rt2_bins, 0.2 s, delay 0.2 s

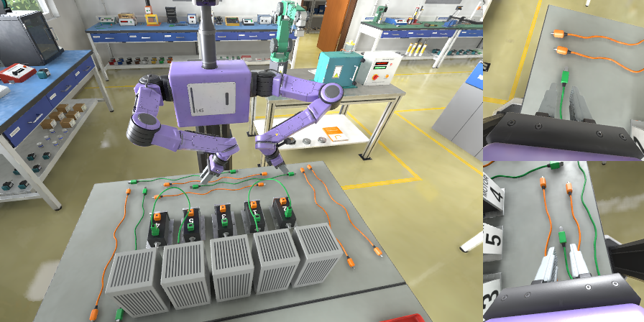R 299 -73 54, 1 -57 -82, -100 -3 0, 27. L 287 321 53, -1 57 -82, 100 1 0, 27. Base. Camera 1016 -43 787, -73 15 -66, 18 98 2

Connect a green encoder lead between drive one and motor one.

0 128 115 117 108 128 127 183 129 140 117 146 127 131 183 128 128 128
